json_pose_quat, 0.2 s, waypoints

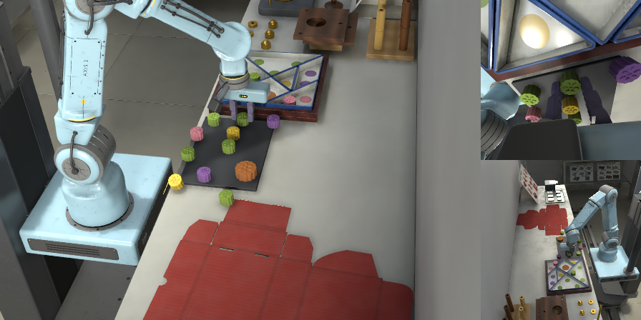R 386 149 31, 0 0 -100, 100 -6 0, 28. Camera 694 -1077 942, -19 75 -64, 98 20 -6
{"arm": {"position": [0.386, 0.149, 0.031], "rotation": [0.001, -0.729, -0.684, 0.001], "gripper": 0.028}}

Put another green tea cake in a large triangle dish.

{"arm": {"position": [0.387, 0.151, 0.051], "rotation": [0.000, -0.729, -0.684, 0.001], "gripper": 0.027}}
